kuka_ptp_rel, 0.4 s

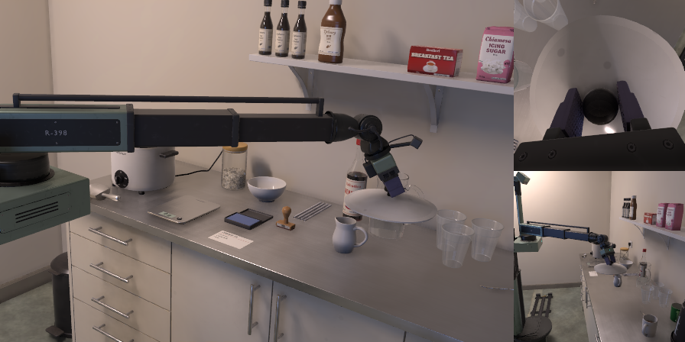R joints 42 221 221 -8 -60 -164, 730 -638 278, 28 -42 -86, -83 -56 0, 44. Torso joints 876. Base. Camera -625 -1102 737, 79 53 -30, 57 -82 5

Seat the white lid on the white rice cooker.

PTP_REL {A1 -3.03, A2 -15.5, A3 -15.5, A4 -0.29, A5 -0.10, A6 0.59}
GRIP(33.7)
SET_torso({t1 1.6})
SET_base({forward 0.0, left 0.4, turn_left 0.00})
